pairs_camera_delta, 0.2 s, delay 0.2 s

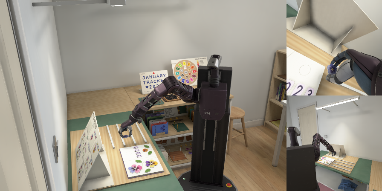R -112 263 1719, 1 94 33, -100 4 -6, 31, tips 13 17 105, 20 61 106, 5 61 106, -9 34 53, -18 33 48. Base. Camera 1819, -3 -92 -39

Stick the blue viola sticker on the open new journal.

position x=+16 y=+80 z=-30 rotation rx=-0.3 ry=-6.6 rz=-2.5 grip=-15 thumb thumb_x=+0 thumb_y=+4 thumb_z=-1 index index_x=+0 index_y=-2 index_z=+0 middle middle_x=+0 middle_y=-3 middle_z=-1 ring ring_x=+0 ring_y=+0 ring_z=+0 little little_x=+0 little_y=+0 little_z=+0 | base forward=+0 left=+0 turn_left=+0.0
